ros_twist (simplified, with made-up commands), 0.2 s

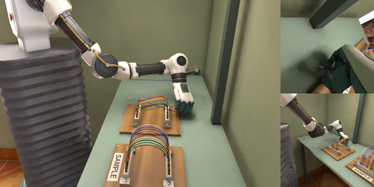R 401 -543 -7, -18 10 -98, -20 -98 -7, 0, tips 18 37 106, 19 51 108, 6 44 69, -10 40 61, -21 40 56. Base. Camera -227 -1154 513, 51 74 -44, 82 -57 -1

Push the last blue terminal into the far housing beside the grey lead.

twist: {linear: {x: 0.001, y: -0.004, z: 0.044}, angular: {x: 0.00, y: 0.00, z: 0.00}}
gripper: {position: 0.000}
thumb: {thumb_x: 0.000, thumb_y: 0.000, thumb_z: 0.000}
index: {index_x: 0.000, index_y: 0.000, index_z: 0.000}
middle: {middle_x: 0.000, middle_y: 0.001, middle_z: -0.009}
ring: {ring_x: 0.001, ring_y: 0.002, ring_z: -0.013}
little: {little_x: -0.004, little_y: 0.001, little_z: -0.006}
cmd_vel: {linear: {x: 0.000, y: 0.000}, angular: {z: 0.00}}
